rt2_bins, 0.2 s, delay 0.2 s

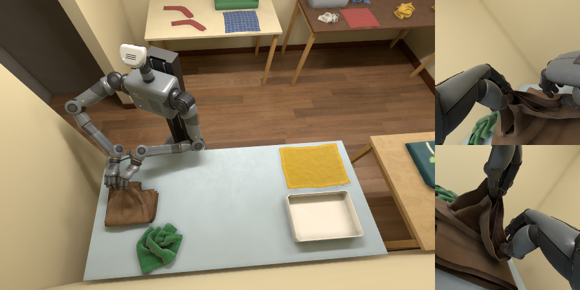R 605 -40 81, 66 25 -71, 66 25 71, 13, tips 18 32 123, 25 62 124, 6 61 124, -14 61 121. L 593 53 155, 64 -1 -77, -77 2 -64, 0, tips 17 -42 121, 25 -58 125, 6 -58 125, -13 -52 121. Base. Camera 720 690 1329, -43 -18 -88, -37 93 0

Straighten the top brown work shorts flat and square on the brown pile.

0 124 126 131 128 128 128 181 128 126 128 128 130 128 128 130 128 128 129 128 128 128 128 128 128 128 255 128 128 128 128 128 128 128 128 128 128 128 128 128 128 128
